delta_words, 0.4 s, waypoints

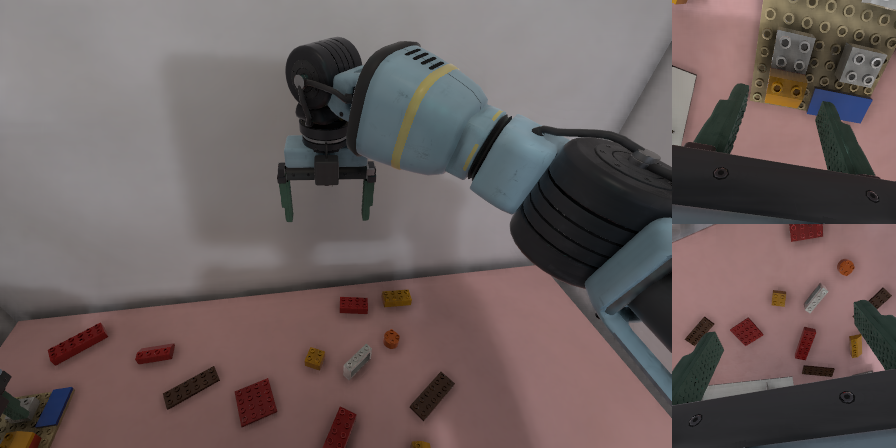R -13 320 419, 0 100 0, 100 0 3, 110. L -502 568 182, 0 100 1, -14 -1 99, 58. Base. Camera 633, 0 63 77, 100 0 0

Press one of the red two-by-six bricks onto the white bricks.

R right 0 L right 66 up 34 away 2 cw 16
